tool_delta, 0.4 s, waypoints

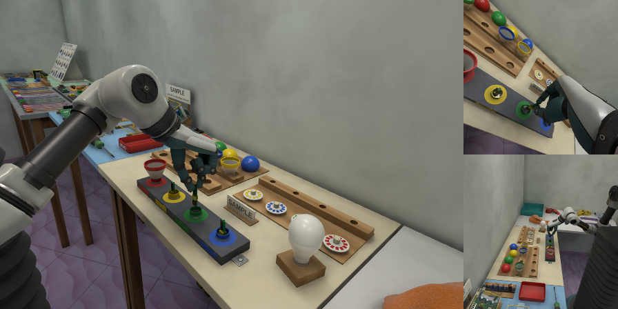R -62 277 498, 8 100 -5, 78 -3 62, 0, tips 15 37 124, 16 57 126, 6 44 69, -9 41 62, -21 39 56. Base. Camera 372, 2 39 92, 100 -4 0

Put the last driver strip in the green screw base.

R500501502t500504499i500497499m500500500r500500500l500500500 B500500500
